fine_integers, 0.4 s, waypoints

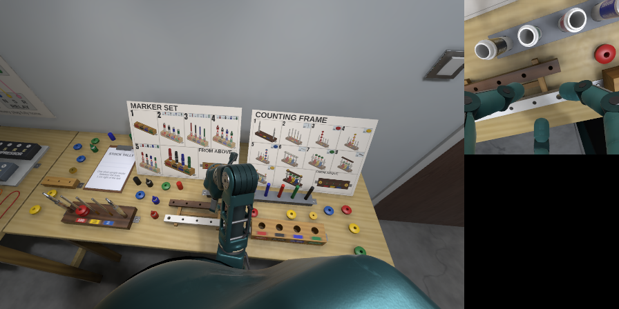R 354 -184 896, 5 1 -100, -100 -4 -5, 45, tips 0 -31 152, 27 15 152, -27 15 152. Base. Head -35 52. Camera 91 -43 1506, 51 -35 -79, -57 -82 0
35370,-18406,89589,-22377,21452,-461,4500,0,-3062,15240,2681,1548,15198,-2669,1541,15211,0,0,0,-6097,9072

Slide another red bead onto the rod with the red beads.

29209,-26441,87556,-19663,24476,-55,4465,0,-2979,15236,2611,1548,15196,-2600,1541,15207,0,0,-4,-6081,9069
